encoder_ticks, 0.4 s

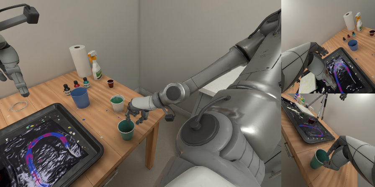R joints 48 118 -93 139 -62 -9 142, 381 -334 116, 23 12 -97, 84 48 26, 11, tips 15 31 134, 17 70 136, 7 47 80, -11 44 71. L joints 110 34 -65 91 -103 96 -101, 556 -80 373, 0 0 -100, -100 0 0, 104, tips 9 10 133, 25 -112 135, 6 -113 135, -11 -113 131. Torso joints 623. Camera 110 -67 573, 51 -59 -62, -76 -65 0
2599,3390,985,3630,1337,1942,3659,11,15,31,134,17,70,136,7,47,80,-11,44,71,3297,2432,1312,3080,874,3145,896,104,9,10,133,25,-112,135,6,-113,135,-11,-113,131,623

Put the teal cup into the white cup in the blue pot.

2537,3332,972,3626,1367,1864,3579,2,16,37,134,17,64,136,7,47,80,-11,44,71,3297,2432,1312,3081,874,3145,896,104,9,10,133,25,-112,135,6,-113,135,-11,-113,131,623
